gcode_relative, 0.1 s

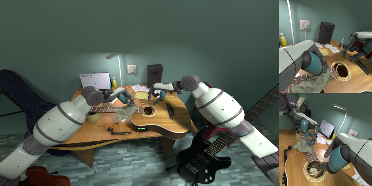R 694 -143 167, -5 38 -92, 75 63 21, 8, tips 21 38 153, 23 79 155, 9 54 93. L 694 -6 157, -15 -66 -73, -97 24 -1, 0, tips 13 -51 153, 25 -66 155, 9 -56 79. Base. Head -6 40. Camera 225 -8 637, 76 -8 -64, -10 -99 0

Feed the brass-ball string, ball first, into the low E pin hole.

T1 G91 G1 X2.0 Y2.5 Z0.4 A1.2 B0.9 C-3.1 S8.3
T2 G91 G1 X0.0 Y0.0 Z0.0 A0.0 B0.0 C0.0 S0.4
